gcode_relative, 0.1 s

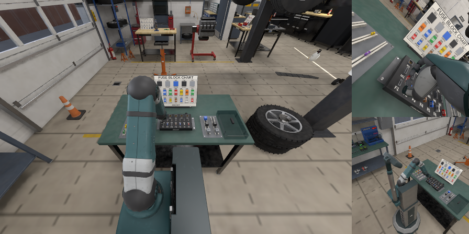R 45 -543 88, 0 0 -100, -5 -100 0, 6, tips 18 32 107, 18 61 108, 6 45 62. Base. Head -90 47. Camera -60 93 817, 0 -69 -73, -100 0 0

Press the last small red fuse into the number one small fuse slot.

G91 G1 X0.7 Y-0.1 Z-7.1 A0.0 B0.0 C0.0 S0.0
